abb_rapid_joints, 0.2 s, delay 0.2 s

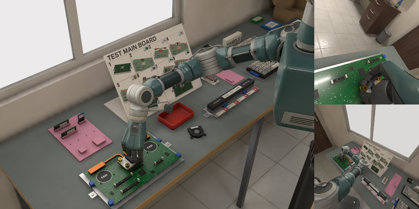R joints 58 15 -73 78 78 -66 -42, 511 110 850, 1 -9 -100, -9 99 -10, 8, tips 14 35 124, 24 59 125, 7 59 124, -10 40 65, -22 39 59. Torso joints 733. Base. Camera 189 948 1802, 23 -75 -63, -96 -29 0
MoveAbsJ [58.0,15.0,-72.7,78.0,78.2,-66.0,-41.7], vmax, fine, tool0;
g_MoveTo 8.5;
Set_thumb [14.0,35.2,123.9];
Set_index [23.7,58.7,125.0];
Set_middle [6.6,58.5,124.4];
Set_ring [-9.7,40.5,64.7];
Set_little [-21.6,39.2,58.8];
Set_torso [732.6];
Set_base [0.0,0.0,0.0];

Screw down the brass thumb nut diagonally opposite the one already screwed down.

MoveAbsJ [52.6,17.6,-72.5,92.2,43.4,-65.1,20.6], vmax, fine, tool0;
g_MoveTo 0.0;
Set_thumb [17.8,48.4,119.7];
Set_index [22.9,53.4,123.1];
Set_middle [5.5,54.6,122.6];
Set_ring [-9.7,40.3,60.6];
Set_little [-20.4,40.2,55.1];
Set_base [0.0,-0.1,0.0];
